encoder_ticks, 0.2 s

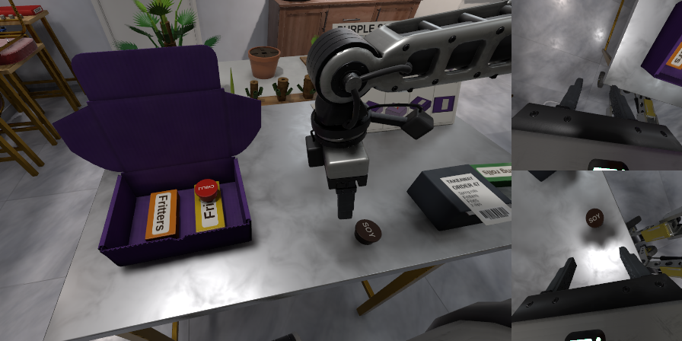R joints 111 53 -109 131 -80 95 6, 306 -227 137, -9 -24 -97, -93 36 0, 80. L joints 129 81 -120 129 -80 94 -134, 317 320 162, 0 0 -100, 0 -100 0, 50. Torso joints 365. Base. Camera 117 -23 438, 66 -20 -73, -28 -96 0
3314,2648,810,3538,1142,3131,2118,80,3515,2975,687,3514,1136,3114,527,50,365,0,0,2048

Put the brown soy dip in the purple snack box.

3328,2775,789,3559,1140,3165,2189,81,3515,2974,687,3514,1136,3114,527,50,365,0,0,2048
